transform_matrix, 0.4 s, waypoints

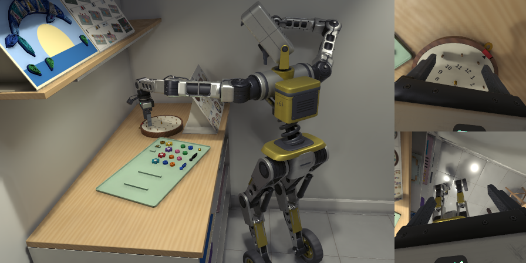R 359 -185 301, 0 0 -100, 0 -100 0, 110. L 494 542 66, 0 0 -100, 100 -8 0, 97. Base. Camera -1215 954 823, 83 -34 -44, -41 -91 -7
right matrix: 1.000 0.000 0.000 0.359 0.000 -1.000 0.001 -0.185 0.000 -0.001 -1.000 0.301; gripper: 0.110
left matrix: 0.075 0.997 0.000 0.494 0.997 -0.075 0.001 0.542 0.001 0.000 -1.000 0.066; gripper: 0.097
base: 0.000 0.000 0.000

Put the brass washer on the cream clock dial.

left matrix: 0.326 0.945 -0.003 0.419 0.945 -0.326 -0.004 0.549 -0.005 -0.001 -1.000 0.097; gripper: 0.053
